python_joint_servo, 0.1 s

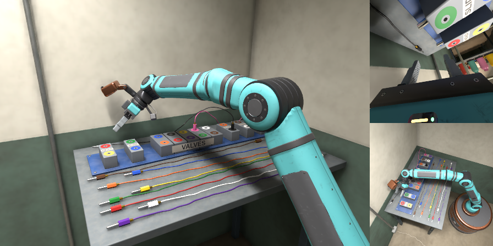R joints -8 30 68 44 68 -70, 985 270 106, 17 68 -71, -92 37 13, 60. Base. Camera 11 512 452, 82 -48 -32, -50 -86 0
arm.servo_j([-0.133, 0.531, 1.191, 0.775, 1.192, -1.214])
arm.gripper.move(0.060)
base.move(0.000, 0.000, 0.000)

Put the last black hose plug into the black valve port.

arm.servo_j([-0.159, 0.607, 1.121, 0.816, 1.185, -1.395])
